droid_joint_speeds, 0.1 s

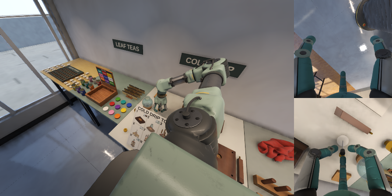R joints 64 96 -98 109 99 -68 38, 263 -549 90, 0 0 -100, 100 -5 0, 30, tips 0 -23 146, 20 11 147, -20 11 147. L joints 110 26 68 127 33 109 79, 95 538 373, 0 0 -100, 0 -100 0, 142, tips 0 82 147, 71 -41 147, -71 -41 147. Torso joints 416. Base. Head -57 43. Camera 69 -70 696, 40 -61 -69, -84 -55 0

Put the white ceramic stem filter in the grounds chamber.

[0.00, 0.00, 0.00, 0.00, 0.00, 0.00, 0.00, 0.83, 0.000, 0.046, 0.002, -0.044, -0.018, 0.004, 0.050, -0.033, 0.007, 0.00, 0.00, 0.00, 0.00, 0.00, 0.00, 0.00, 0.00, 0.000, 0.000, 0.000, 0.000, 0.000, 0.000, 0.000, 0.000, 0.000, 0.000, 0.000, 0.000, 0.00, 0.00, 0.00]
